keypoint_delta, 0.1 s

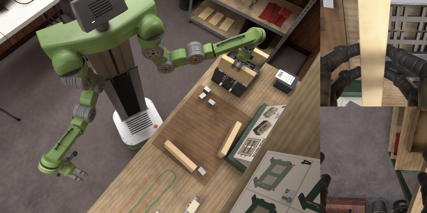R -513 1148 122, 0 100 0, 82 0 -57, 126, tips 18 -74 147, 18 74 147, -18 74 147, -18 -74 147. L 452 1042 721, 0 100 0, 63 0 77, 25, tips 18 19 146, 18 -22 146, -18 -22 146, -18 19 146. Base. Camera 1305, -3 92 40, 100 3 0

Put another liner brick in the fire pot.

R499500500500501500500500500 L498508500492501489510501511t500467482i500546471m500546471r500455471 B500500500
